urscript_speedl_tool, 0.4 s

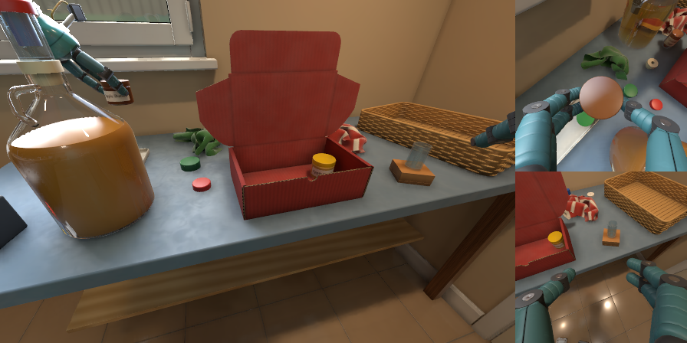R 326 95 226, 6 69 73, 100 -1 -7, 74, tips 0 -46 146, 12 45 147, -12 45 147. L -326 82 490, 36 79 50, 82 -2 -57, 45, tips 0 31 145, 12 -32 146, -12 -30 146. Base. Head 12 32. Camera 287, 0 53 85, 100 0 0

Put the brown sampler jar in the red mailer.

speedl(in_tool([0.000, 0.000, 0.000, 0.00, 0.00, 0.00]), a=5) # right
rq_move(106) # right
set_thumb([0.000, 0.000, 0.000]) # right
set_index([0.000, 0.000, 0.000]) # right
set_middle([0.000, 0.000, 0.000]) # right
speedl(in_tool([0.131, 0.188, -0.048, -0.02, -0.10, -0.01]), a=5) # left
rq_move(195) # left
set_thumb([0.000, 0.000, 0.000]) # left
set_index([0.000, 0.000, 0.000]) # left
set_middle([0.000, 0.000, 0.000]) # left
set_base([0.000, 0.000, 0.000])
set_head([0.00, 0.00])
